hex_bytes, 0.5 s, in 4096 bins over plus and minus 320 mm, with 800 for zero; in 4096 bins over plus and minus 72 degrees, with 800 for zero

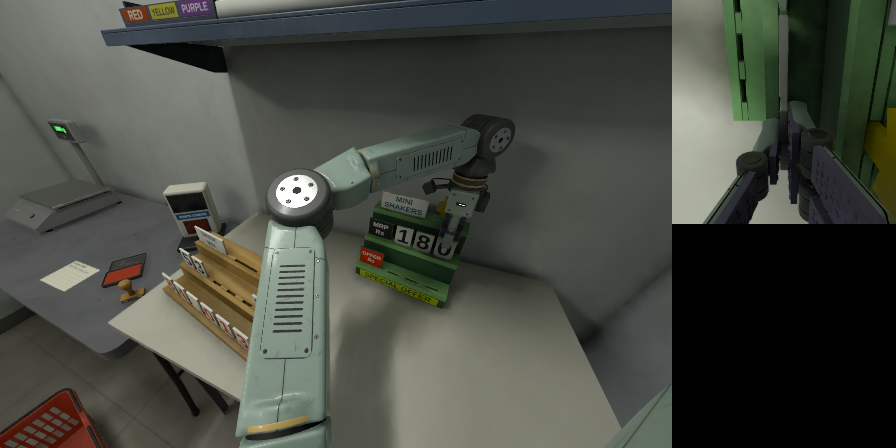R 275 344 434, 0 100 -1, 51 0 86, 4. Base. Camera 1353, 0 56 83, 100 0 0

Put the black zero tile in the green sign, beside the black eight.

800800800800800800D80800800800
